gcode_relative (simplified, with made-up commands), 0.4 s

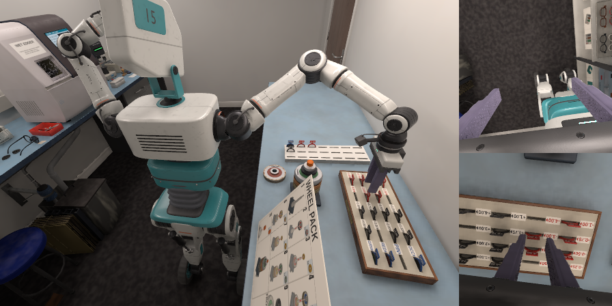R 16 -702 102, 0 -1 -100, 100 -4 0, 36. L 335 163 433, 0 0 -100, 0 -100 0, 128. Base. Camera -566 -377 700, 75 22 -62, 20 -97 -11

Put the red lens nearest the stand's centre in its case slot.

T1 G91 G1 X51.6 Y40.0 Z40.0 A1.6 B0.6 C-19.6 S35.9
